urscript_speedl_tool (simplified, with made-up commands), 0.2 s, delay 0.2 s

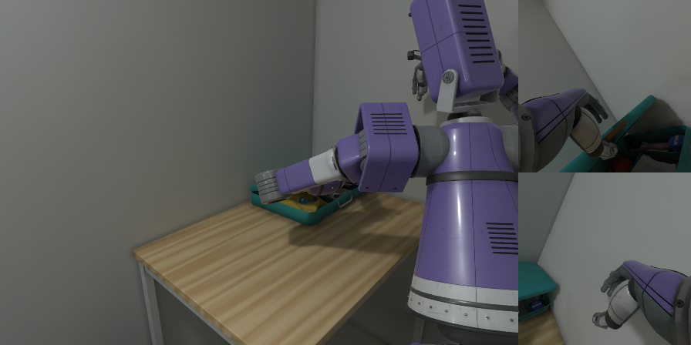R 552 129 1173, 6 97 25, 21 -26 94, 41, tips 15 19 124, 21 75 126, 4 75 125, -13 76 122. L 312 392 1232, 1 63 77, 1 77 -63, 48, tips 14 -14 124, 21 -77 126, 4 -77 126, -13 -78 122. Base. Camera 581, -1 33 94, 100 2 0

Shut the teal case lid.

right: speedl(in_tool([0.000, 0.000, 0.000, 0.00, 0.00, 0.00]), a=5)
right: rq_move(145)
right: set_thumb([0.000, 0.000, 0.000])
right: set_index([0.000, 0.000, 0.000])
right: set_middle([0.000, 0.000, 0.000])
right: set_ring([0.000, 0.000, 0.000])
left: speedl(in_tool([0.017, 0.068, 0.036, 0.04, 0.02, 0.03]), a=5)
left: rq_move(126)
left: set_thumb([0.000, 0.000, 0.000])
left: set_index([0.000, 0.000, 0.000])
left: set_middle([0.000, 0.000, 0.000])
left: set_ring([0.000, -0.010, 0.000])
set_base([0.000, 0.000, 0.00])
